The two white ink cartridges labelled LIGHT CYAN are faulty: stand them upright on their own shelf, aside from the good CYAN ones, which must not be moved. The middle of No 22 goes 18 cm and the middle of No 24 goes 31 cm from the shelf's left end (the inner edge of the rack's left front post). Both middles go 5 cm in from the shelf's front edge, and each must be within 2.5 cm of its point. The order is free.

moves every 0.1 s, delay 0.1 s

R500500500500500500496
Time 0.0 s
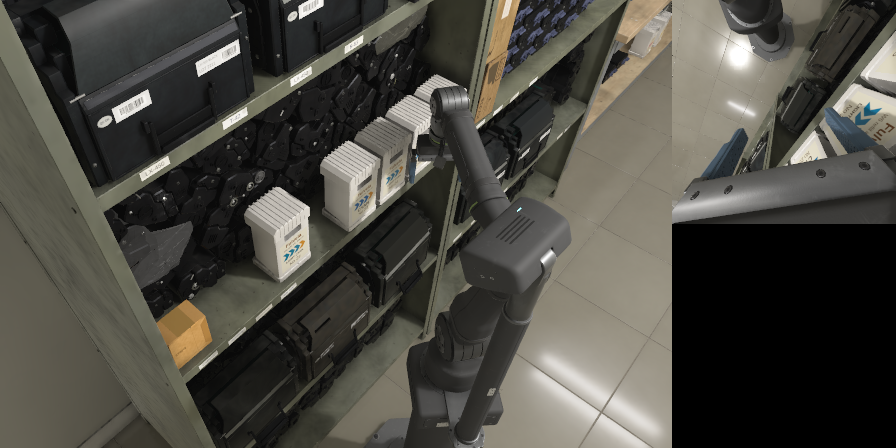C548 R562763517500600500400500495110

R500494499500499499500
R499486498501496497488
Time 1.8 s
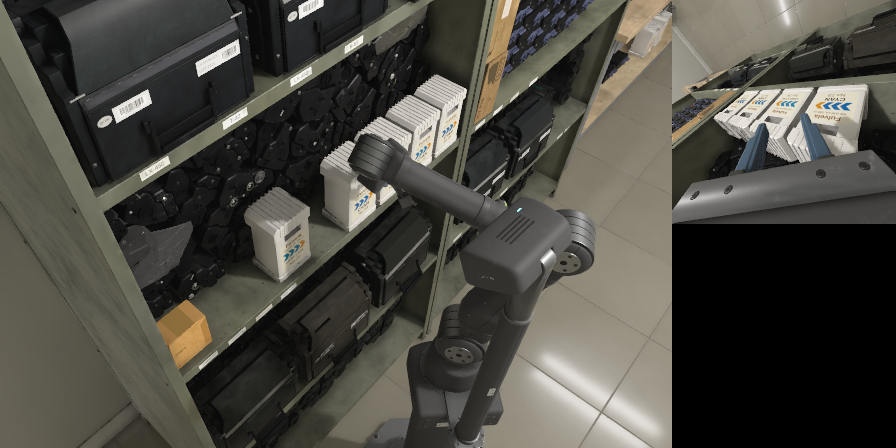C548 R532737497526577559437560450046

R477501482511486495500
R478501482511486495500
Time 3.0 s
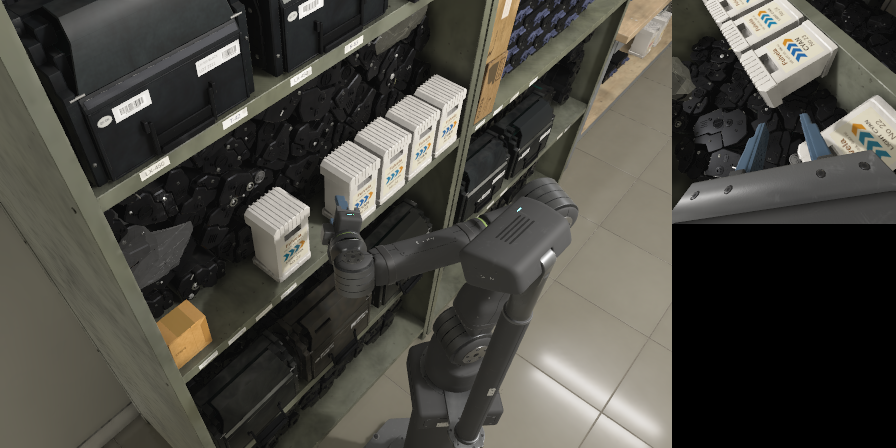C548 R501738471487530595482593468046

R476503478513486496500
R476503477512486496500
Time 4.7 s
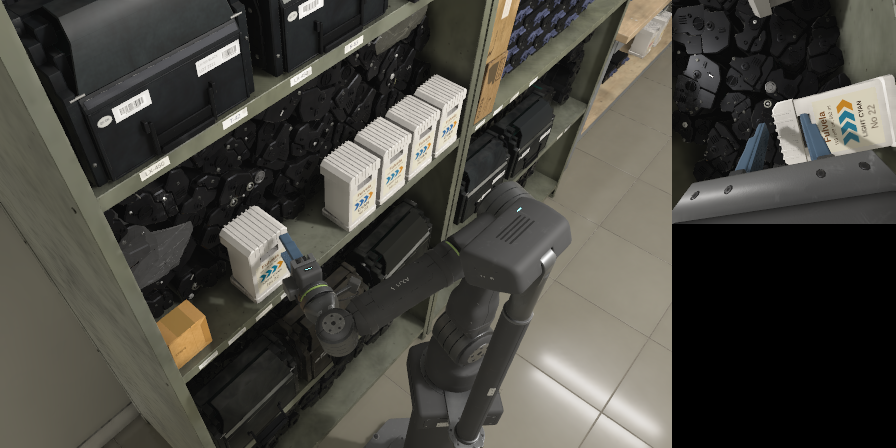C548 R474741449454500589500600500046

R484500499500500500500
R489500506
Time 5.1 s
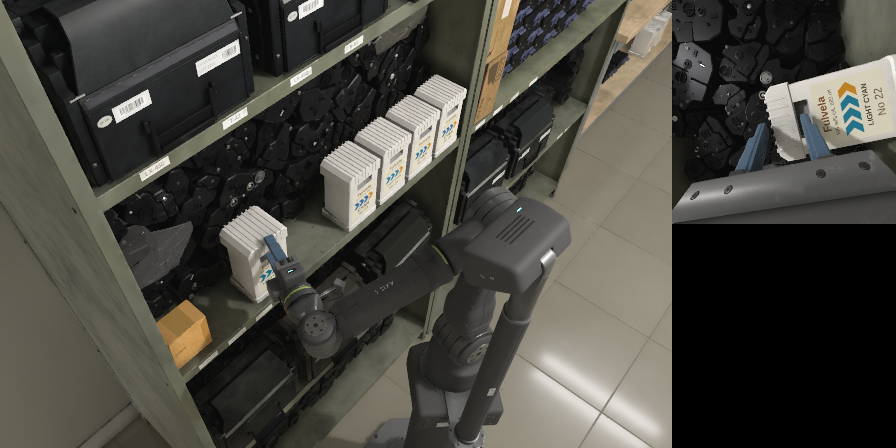C548 R466741449454500589500600500046

R496500507
hold
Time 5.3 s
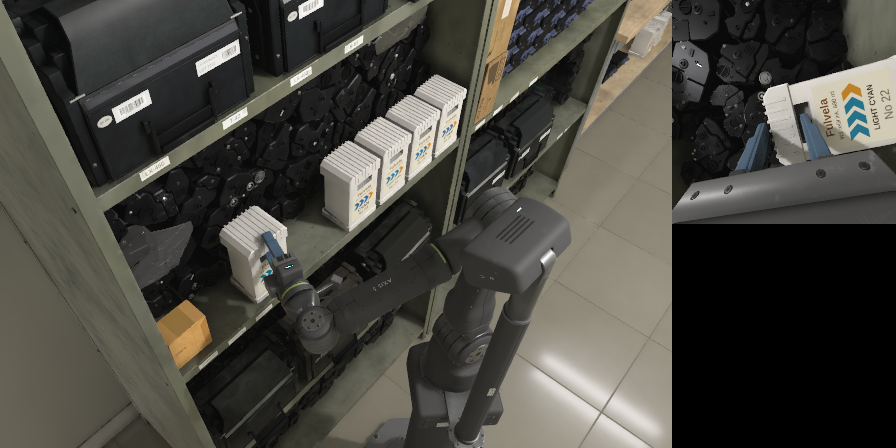C548 R464741451454500589500600500046

hold
R500500500500500500460
R500500500500500500460
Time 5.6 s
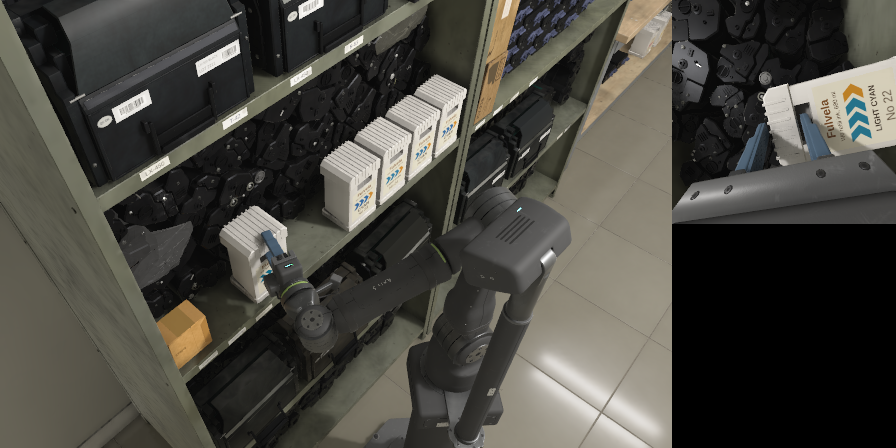C548 R464741451454500589500600500046

R500500500500500500460
hold
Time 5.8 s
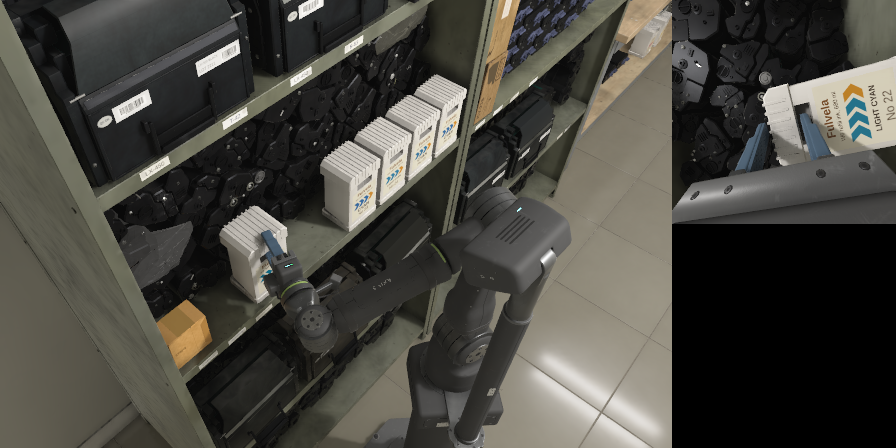C548 R464741452454500589500600500038

R500500500500500500490
R500500500500500500490
R500497500500500500490
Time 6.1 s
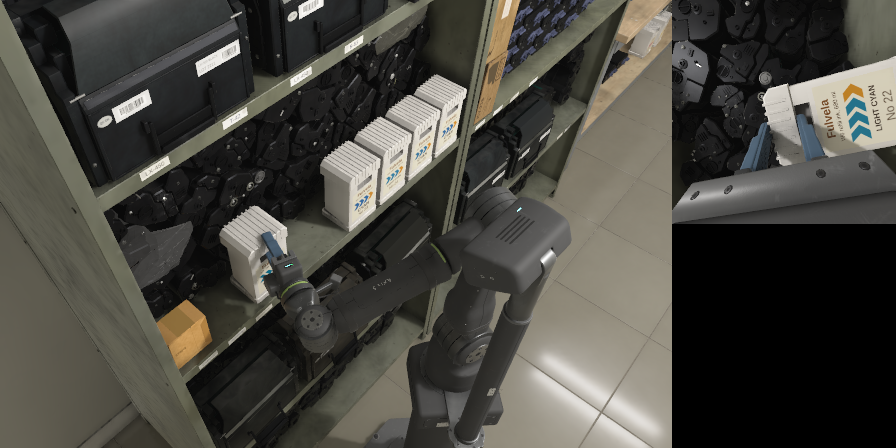C548 R464741452454500589500600500038

R500490500
R500487500
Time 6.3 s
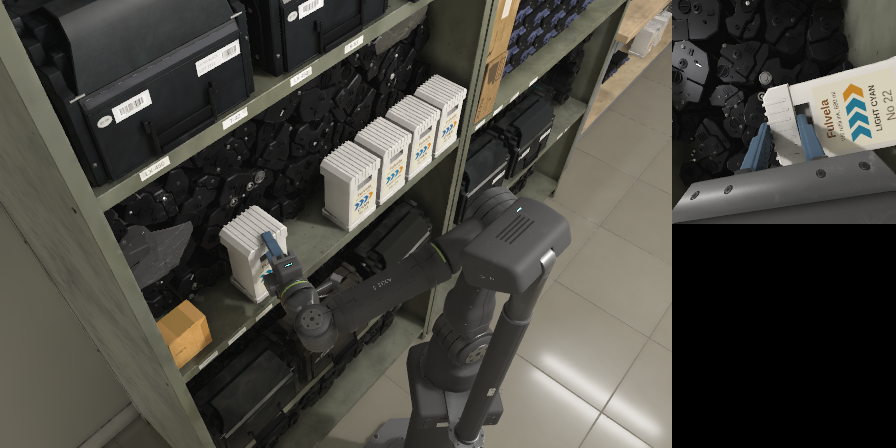C548 R464741452454500589500600500038

R500492500
R500497500
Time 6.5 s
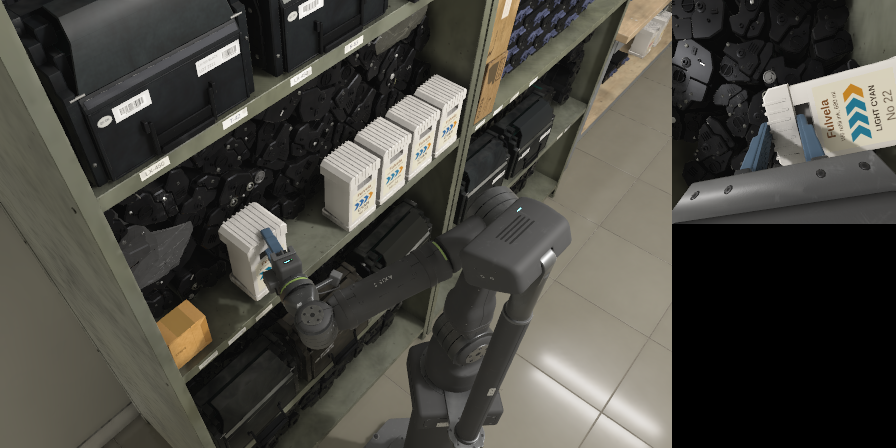C548 R464738451454501589500600499038

hold
hold
R497499495
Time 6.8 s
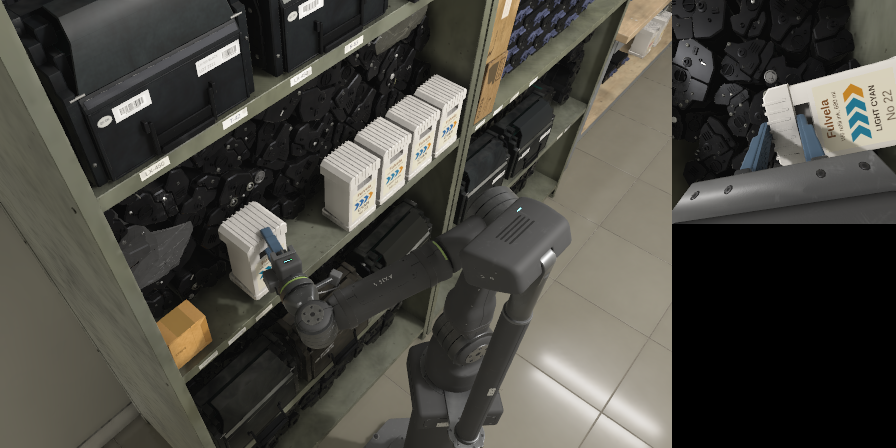C548 R464738452454500589500600500038

R492499488
R485500479
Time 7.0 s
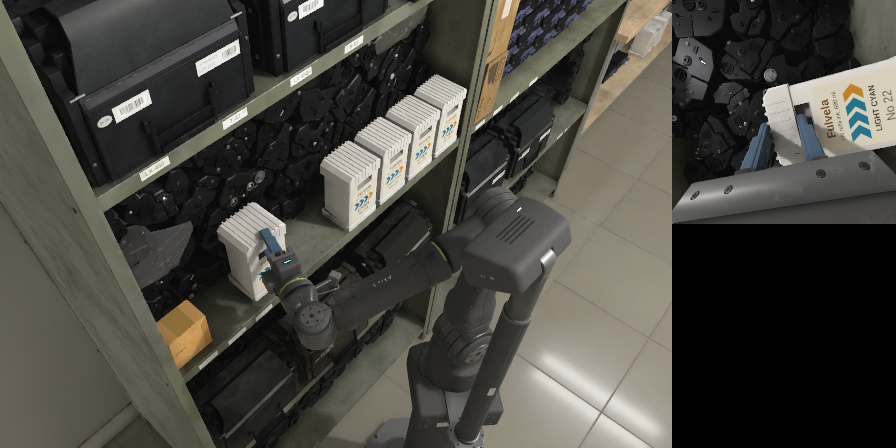C548 R464738451454500589500600500038

R480500473501500501500
R477499469
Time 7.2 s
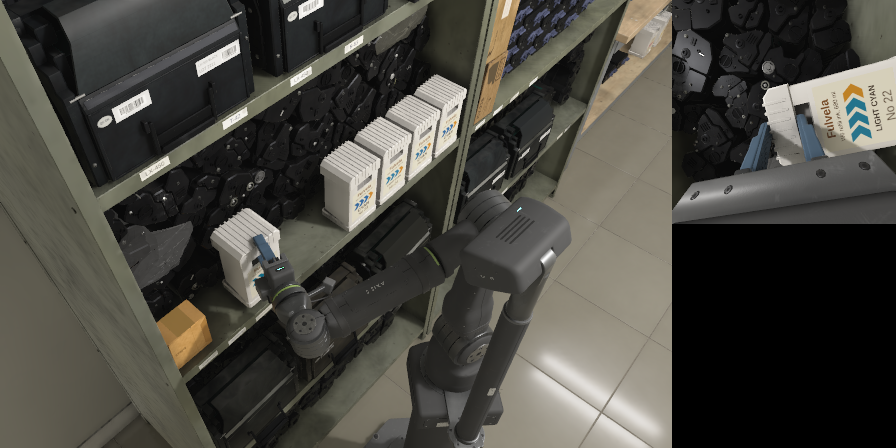C548 R460738445454501589500600500038

R479499470
R484502477
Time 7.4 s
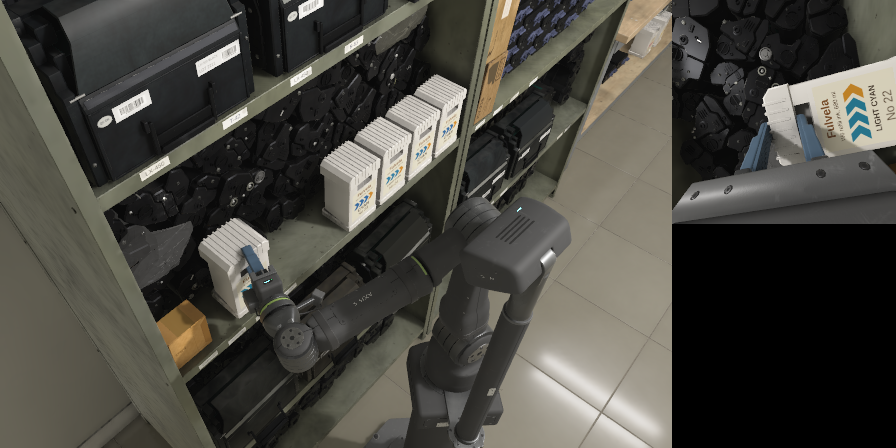C548 R455738438454500589500600500038

R489505485
R494508492501499500500
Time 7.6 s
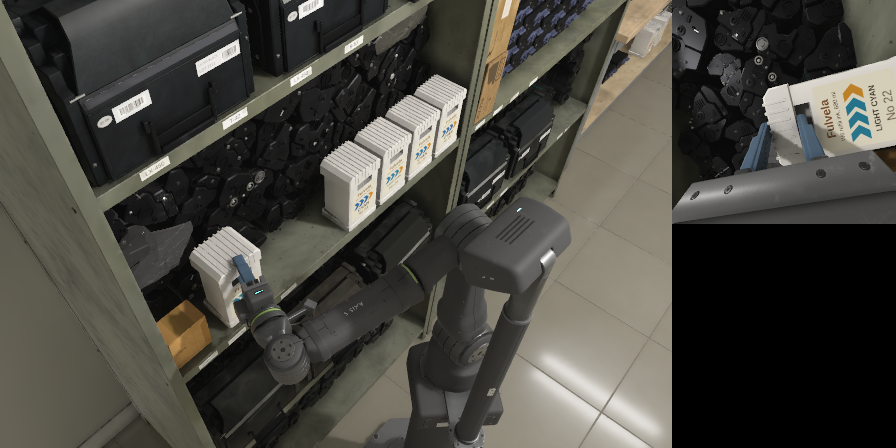C548 R452738434454500589500600500038

R497509496
R499506499
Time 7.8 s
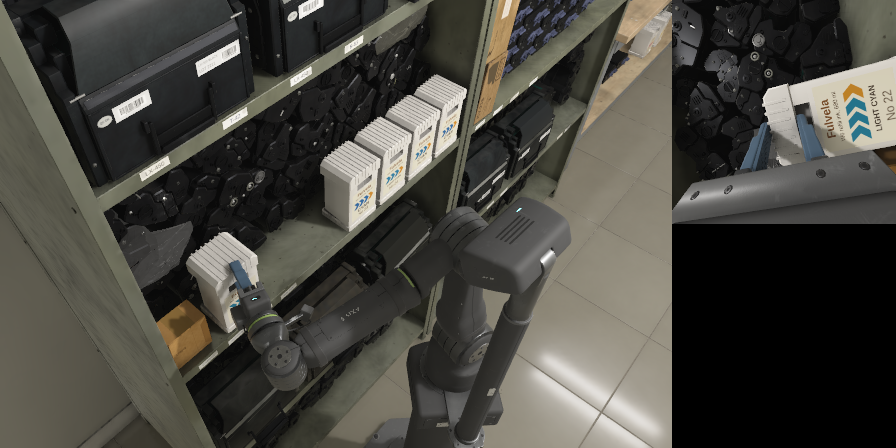C548 R450741432454500589500600500038

hold
R500501500500500500500
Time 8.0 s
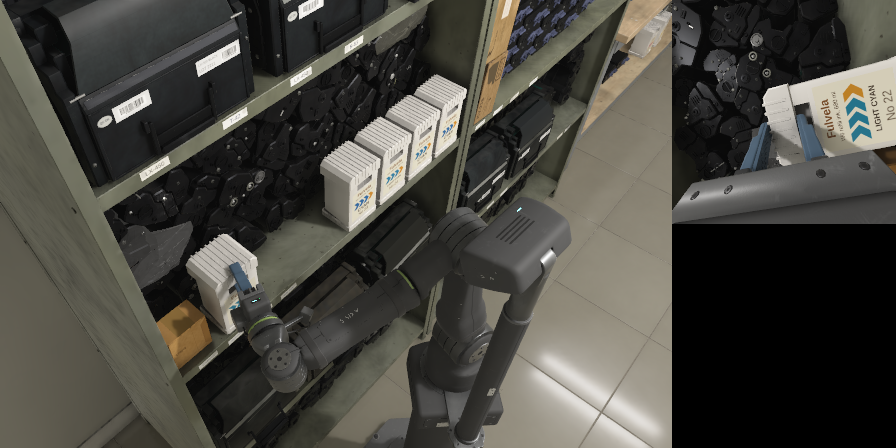C548 R450741432454499589500600500038

hold
R500501500500500500510
R500501500500500500508
hold
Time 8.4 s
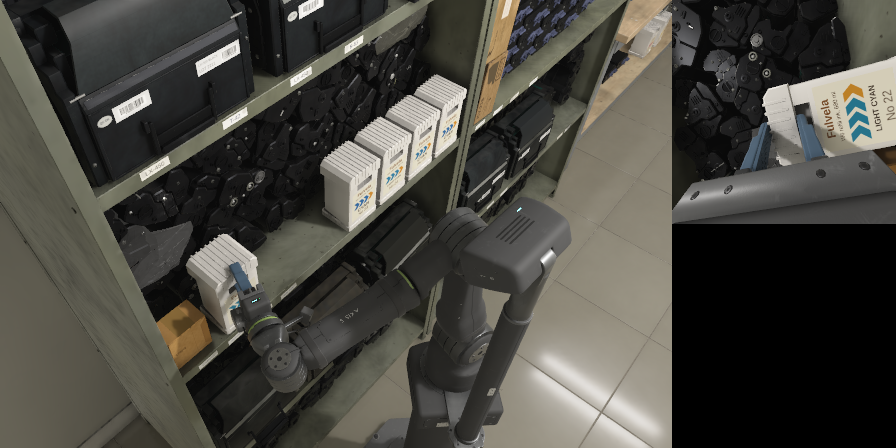C548 R450741432454499589500600500038

hold
R501500499
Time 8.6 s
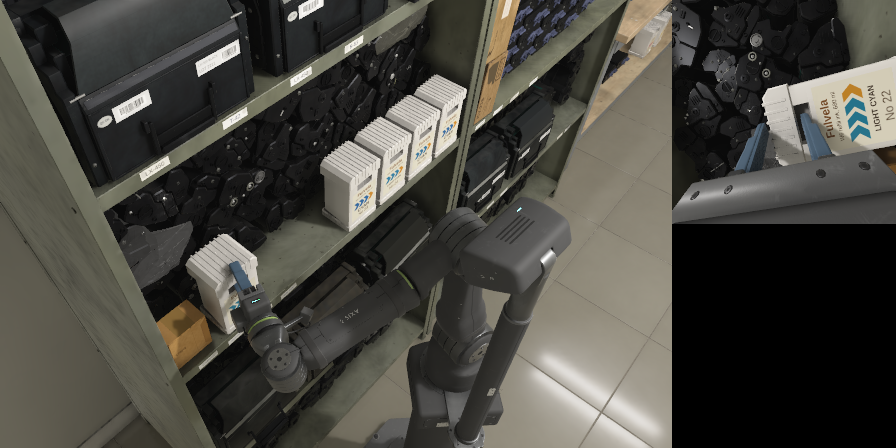C548 R450742432454499589500600500048

R504500493
R508500486
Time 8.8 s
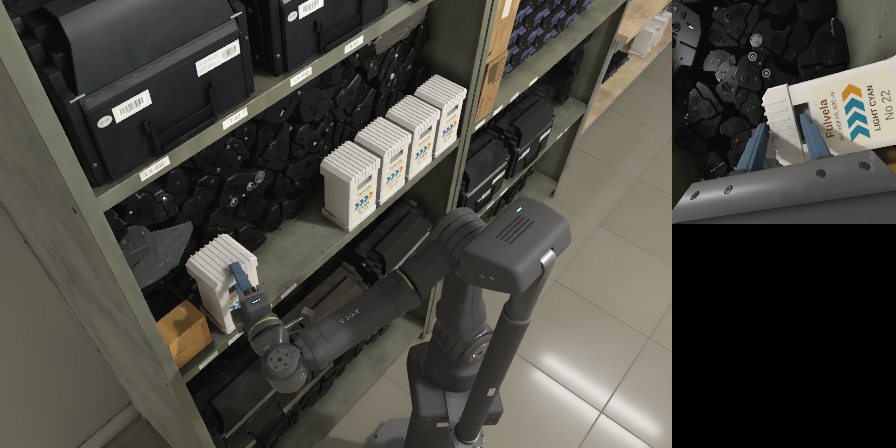C548 R451742431454499589500600500046

R509500482
R508500484
